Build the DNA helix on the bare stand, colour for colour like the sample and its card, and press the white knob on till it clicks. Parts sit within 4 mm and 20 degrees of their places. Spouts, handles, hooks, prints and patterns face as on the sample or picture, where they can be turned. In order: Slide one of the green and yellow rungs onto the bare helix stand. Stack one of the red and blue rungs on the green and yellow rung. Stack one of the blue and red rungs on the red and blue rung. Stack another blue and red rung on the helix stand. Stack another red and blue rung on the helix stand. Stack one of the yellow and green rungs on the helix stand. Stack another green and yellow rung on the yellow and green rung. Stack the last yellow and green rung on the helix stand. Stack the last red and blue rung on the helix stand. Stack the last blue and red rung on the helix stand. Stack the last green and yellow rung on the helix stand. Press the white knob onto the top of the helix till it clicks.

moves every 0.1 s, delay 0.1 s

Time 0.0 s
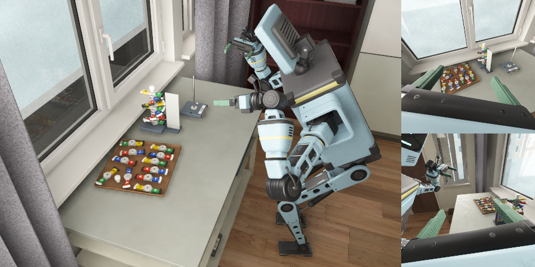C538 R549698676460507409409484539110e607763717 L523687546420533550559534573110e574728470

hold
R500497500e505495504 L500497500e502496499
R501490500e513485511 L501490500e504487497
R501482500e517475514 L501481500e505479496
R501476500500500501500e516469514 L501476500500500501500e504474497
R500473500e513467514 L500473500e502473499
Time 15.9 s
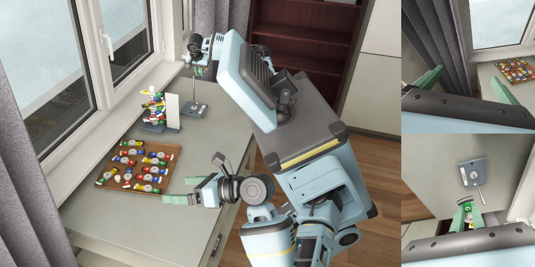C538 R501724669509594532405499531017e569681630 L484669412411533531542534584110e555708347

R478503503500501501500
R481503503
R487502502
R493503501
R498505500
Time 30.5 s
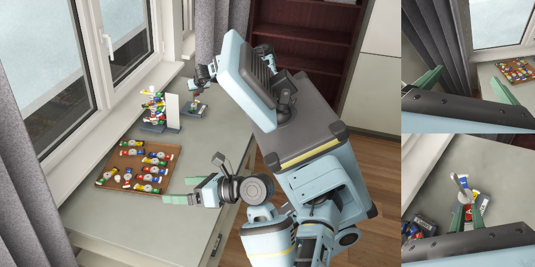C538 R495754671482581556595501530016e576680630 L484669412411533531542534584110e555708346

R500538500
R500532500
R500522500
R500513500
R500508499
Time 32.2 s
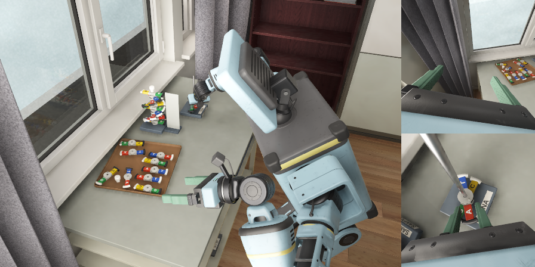C538 R495773671482581556596501529032e568685631 L484669412411533531542534584110e555708346

R501487495500499500500
R502484493499495500500
R501485491498490500500
R500486491497486499500
R500488489496483498500
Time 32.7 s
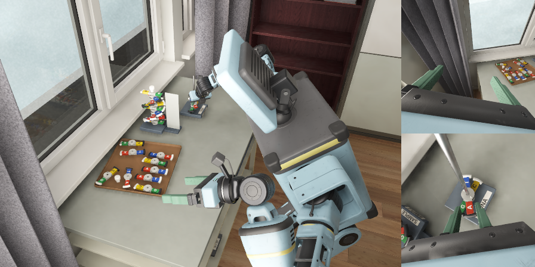C538 R496766667477582553592501539032e573681630 L484669412411533531542534584110e555708347

R500490487496482498500e516491497
R500491486496482498500
R500494485496482498500
R501496483497482497500
R501498482497482497500
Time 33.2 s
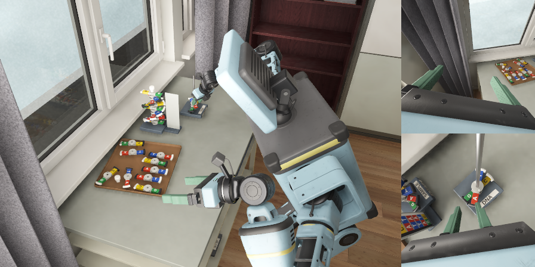C538 R496761660465586537574501568032e581676629 L484669412411533531542534584110e555708347

R501499481497481497500
R501500481497481497500
R502500480497482496500
R501500480498482496500
R501500481498481496500e503502500
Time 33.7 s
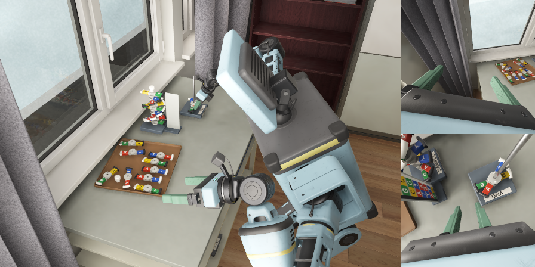C538 R497761649461590519546501589032e583672628 L484669412411533531542534584110e555708347

R501501481498481496500
R501501481499482496500
R500500481499482496500
R500500481499482496500
R500501482499481496500
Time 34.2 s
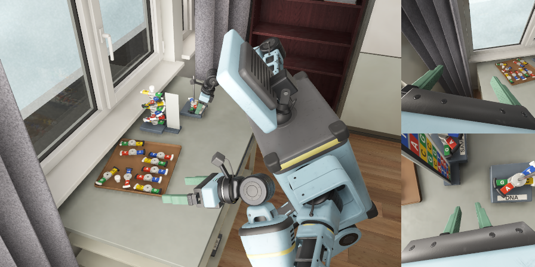C538 R498761639464593504512500599032e584672628 L484669412411533531542534584110e555708347

R499501482500481495500
R498500483501482495500
R498501483500482496500
R499501483500482496500e495507502
R498501483501482496500e494507502
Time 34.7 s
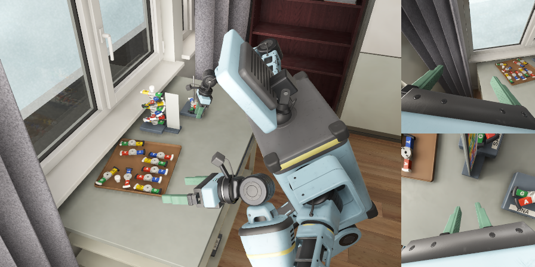C538 R498762629473596493477500597032e581673628 L484669411411533531542534584110e555708346

R497501483502482496500e492508503
R497501484502482496500e490507503
R496501485502482496500
R496502485502482496500
R495501485502482497500
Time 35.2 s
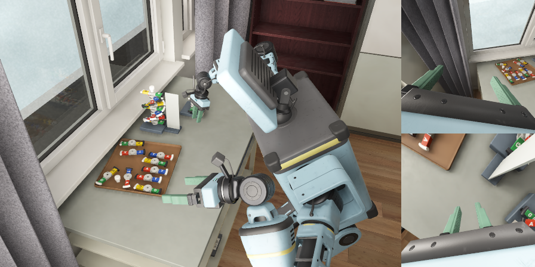C538 R496762620483598490445499583032e577677630 L484669412411533531542534584110e555707346

R495501485502482497500
R494501486503482497500
R494502486503482497500
R493502486504482497500
R493502486504482497500
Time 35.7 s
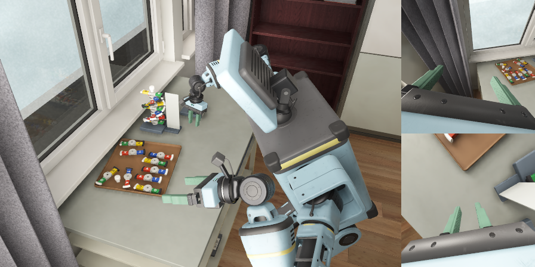C538 R493763612492599491419499559032e569681630 L484669412411533531542534584110e555707346

R492502487504482498500
R492502487504482498500
R491502487504482498500
R490502488504482498500
R490502488504482499500
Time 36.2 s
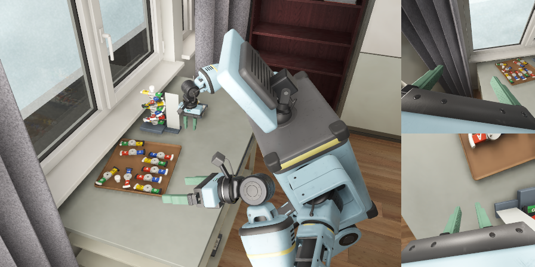C538 R488764603499600498403499525032e559688630 L484669412411533531542534584110e555707346

R489502488504482499500
R489502488504482499500
R488502488504482500500
R488502488504481501500
R488502488504482501500
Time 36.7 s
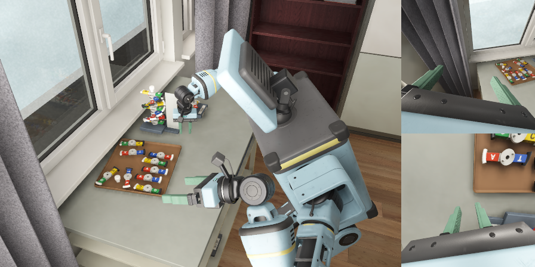C538 R483765597499600505400499493032e552694629 L484669412411533531542534584110e555707346

R488502488504482501500
R488502488505482501500
R487502487505482501500
R487502487504482501500
R488502488503482502500
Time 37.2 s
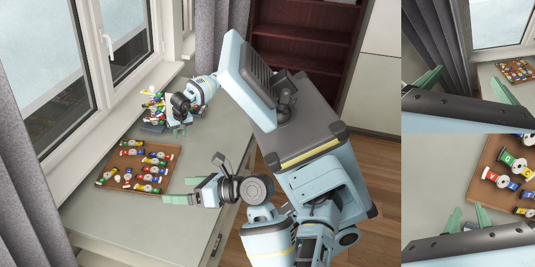C538 R476766590494599512409499459032e544699626 L484669412411533531542534584110e555707346

R488502488504482502500
R488503488504482503500
R488503488503482503500
R489504489503482503500e493503497
R489504489503482503500e493502497
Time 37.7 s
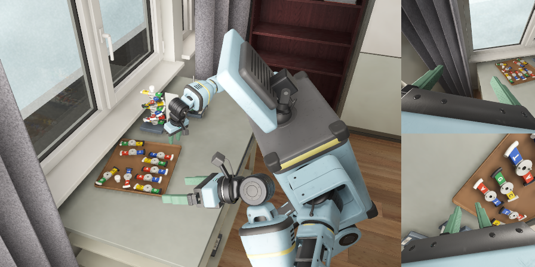C538 R470768583484598515429499430032e538704623 L484669411411533531542534584110e555707346

R490505490503482503500e495502498
R490506490502482504500
R489507490502482504500
R490510490502482504500
R492511491502484503500
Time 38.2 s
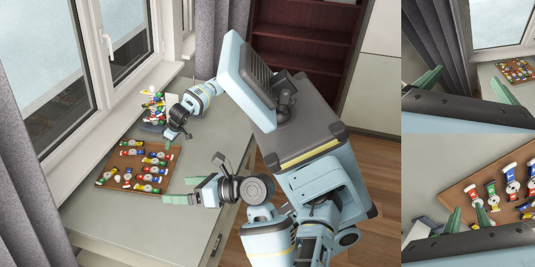C538 R464771578472595512457499410032e536705622 L484669412411533531542534584110e555708347

R494510493501486503500
R496508495501490503500
R497505498501494502500
R498503499500497501500
R500501500
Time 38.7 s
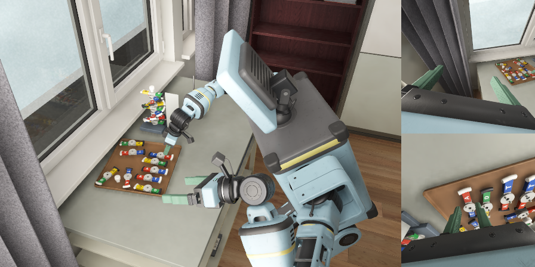C538 R461775575466594508476500403032e535707621 L484669412411533531542534584110e555708347

hold
hold
hold
R500506500
R499512500500500499500
R499516500
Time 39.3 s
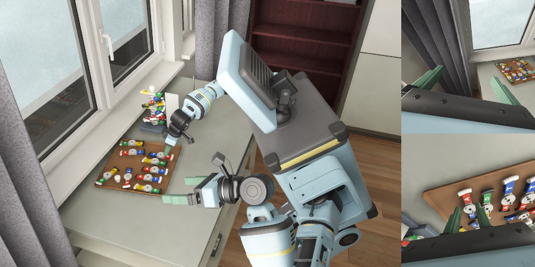C538 R461777575466594508476500403032e535707621 L484669412411533531542534584110e555708347

R500516500
R500513500
R500509500
R500505500
hold
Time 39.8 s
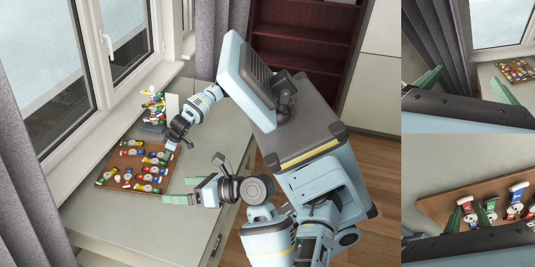C538 R461784575467594508476500403032e534710620 L484669412411533531542534584110e555708346

hold
R500500500500500500467
hold
hold
hold
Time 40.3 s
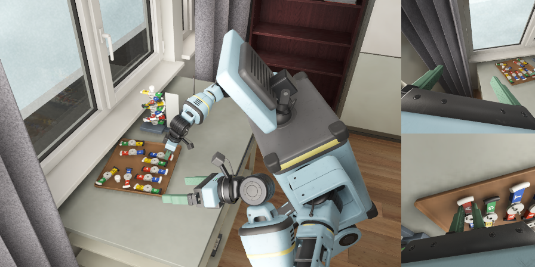C538 R461784575467594508476500403017e534711620 L484669412411533531542534584110e555708346

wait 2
R500493501
R500485501500501500500
R501478503500506500500
R503474505500511500500
R504474508500515500500
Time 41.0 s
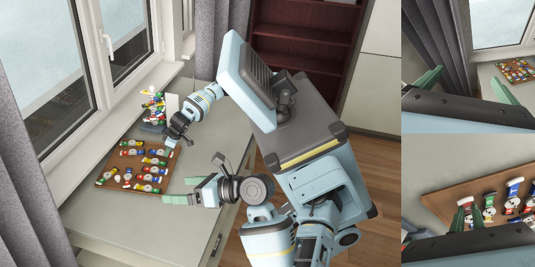C538 R461778575467594509472500404017e535708621 L484669412411533531542534584110e555708347

R506478510500517500500
R507482511500518500500
R509483512500519500500
R511484514500519500500
R513486515500518500500
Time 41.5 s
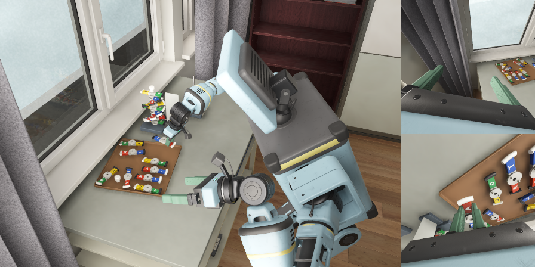C538 R465766581471594519443499418017e537705622 L484669412411533531542534584110e555708347

R514488516500518500500
R515489517500518500500
R516489517500518499500
R516489517500518499500
R516490517500518500500
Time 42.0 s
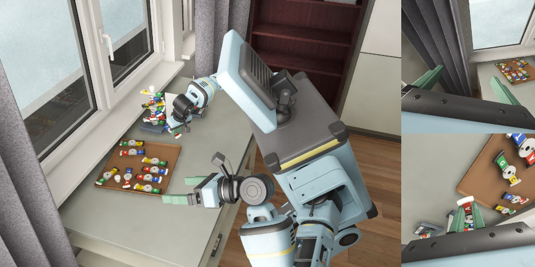C538 R473760590480594527418499443017e542700625 L484669412411533531542534584110e555708347

R517490517500518500500
R517489517500518500500
R516489517500518500500
R516490516500518500500
R517490517500518500500
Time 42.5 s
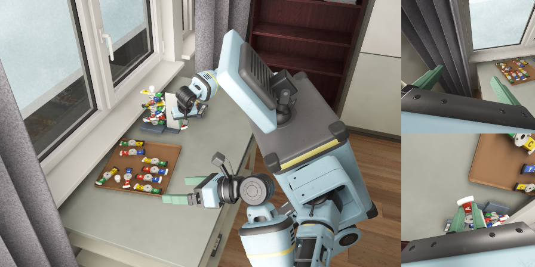C538 R481754600490594532403499474017e549695628 L484669412411533531542534584110e555708347

R517489517500518500500
R516489517500518499500
R513490515500516499500
R510493511500513500500
R506495507500510500500
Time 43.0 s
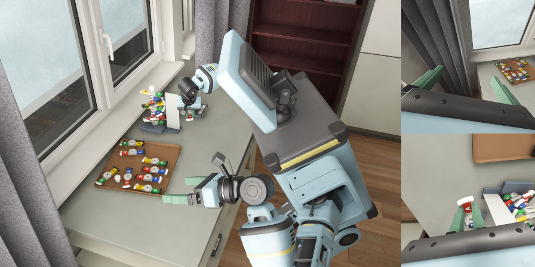C538 R490748609502594533400500508017e555690629 L484669412411533531542534584110e555708347

R504497505500507500500
R502498503
hold
hold
hold
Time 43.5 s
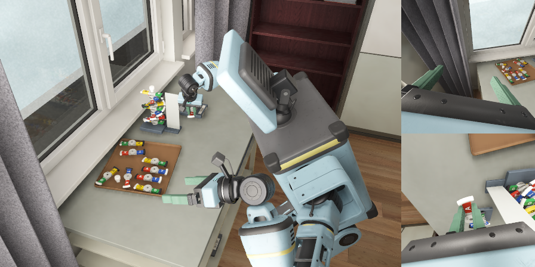C538 R492746612505594533402499518017e557689630 L484669412411533531542534584110e555708346

B499499500
B498496500
B496491499
B493486499
B491482499
B489478499
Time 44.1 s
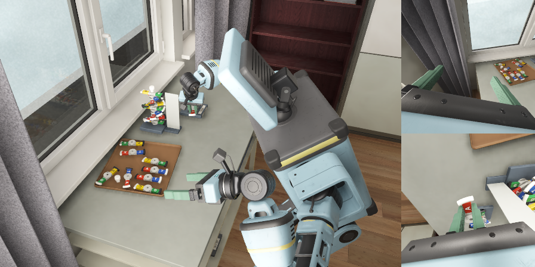C538 R494746616505594533402499518017e558689633 L485669416411533531542534584110e556708350

B487474498
B485471498
B484468498
B483466497
B483465497
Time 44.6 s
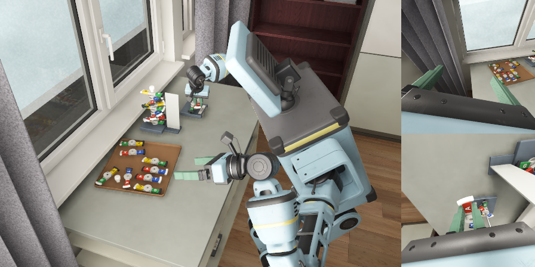C538 R501746634506594533402499519017e565689649 L491669434411533532543534584110e560708366

B482464498
B482463498
B482464497
B482465497
B483466498
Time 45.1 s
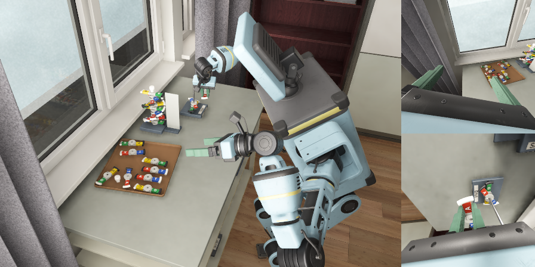C538 R510747656506594532402499520017e574689671 L498669456412533533544534583110e567708388

B484468498
B485471498
B487474498
B489477498
B491481499
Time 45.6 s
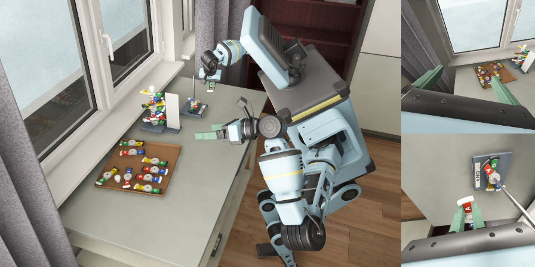C538 R518746674506594532402499521017e582689689 L504669474412533533544534583110e572708406

B493485499
B495490499
B497495499
hold
hold
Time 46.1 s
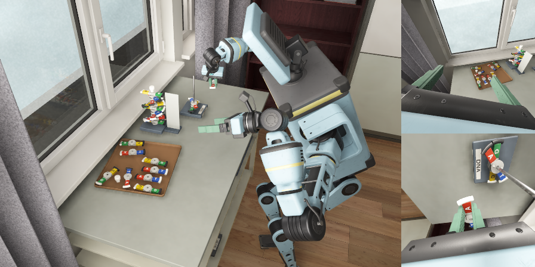C538 R520747681506594532402499521017e586689697 L506669481412533534545534583110e575708414

hold
hold
hold
R500498501500502500500
R500496502500505500500
